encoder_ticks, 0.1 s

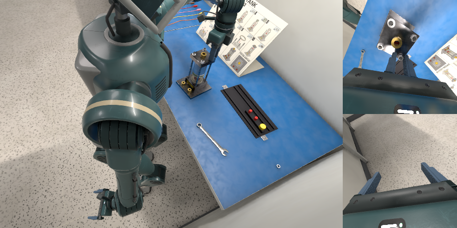R joints 1 24 -114 36 -79 43 -166, -183 -311 478, -82 -1 -57, -1 100 0, 110. L joints 98 51 -73 126 -72 105 -140, 335 179 1091, 0 0 -100, 61 79 0, 19. Torso joints 406. Base. Camera 134 -428 1568, 6 55 -84, 100 2 9
2059,2321,752,2455,1151,2537,158,110,3158,2629,1216,3483,1224,3242,460,19,406,0,0,2048

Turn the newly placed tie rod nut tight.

2059,2320,752,2455,1151,2537,157,110,3187,2636,1182,3480,1233,3222,768,27,406,0,0,2048
